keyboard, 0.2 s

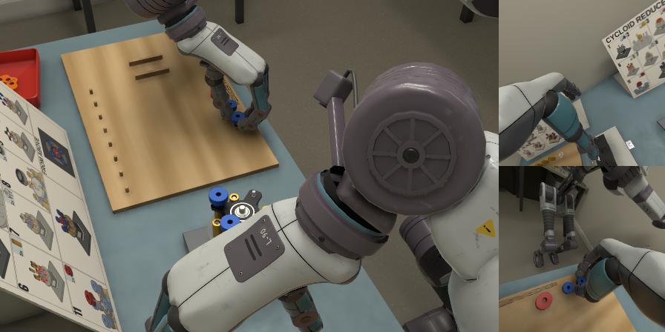R -15 701 809, 1 100 0, 90 0 -43, 15, tips 22 39 153, 34 74 154, 9 75 155. L -11 492 268, 0 100 0, 93 0 37, 119, tips 22 14 152, 30 -130 154, 6 -130 154. Camera 1538, 1 72 70, 100 -1 0

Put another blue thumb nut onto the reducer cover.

R> r19 s2 x14
